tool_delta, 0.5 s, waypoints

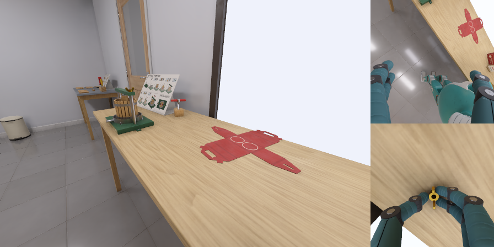R 743 261 5, 1 100 1, -100 1 -8, 11, tips 0 -15 146, 12 14 146, -12 14 146. L -401 -207 80, 33 88 35, 94 -33 -4, 126, tips 0 75 145, 12 -74 147, -12 -74 147. Base. Head 4 21. Camera 278, 0 36 93, 100 0 0

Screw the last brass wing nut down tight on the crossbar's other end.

R500501502499500500489t500511496i500493498m500493498 L500500500 B500500500
